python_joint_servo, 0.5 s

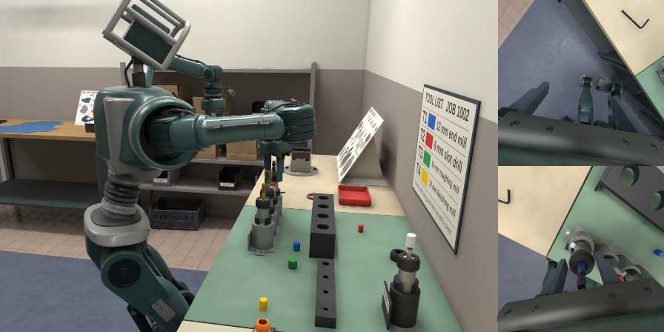R joints 98 36 -95 111 -84 87 66, 408 -114 136, 0 0 -100, 15 -99 0, 50. L joints -27 127 41 126 122 -78 54, 341 239 231, 0 0 -100, 0 -100 0, 110. Torso joints 395. Base. Camera -183 -1179 512, 41 87 -27, 90 -43 0
right.servo_j([1.713, 0.636, -1.659, 1.940, -1.462, 1.527, 1.150])
right.gripper.move(0.050)
left.servo_j([-0.465, 2.221, 0.722, 2.193, 2.127, -1.362, 0.939])
left.gripper.move(0.110)
torso.move(0.395)
base.move(0.000, 0.000, 0.000)

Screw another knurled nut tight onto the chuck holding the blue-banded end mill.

right.servo_j([1.688, 0.641, -1.629, 1.944, -1.478, 1.543, 0.111])
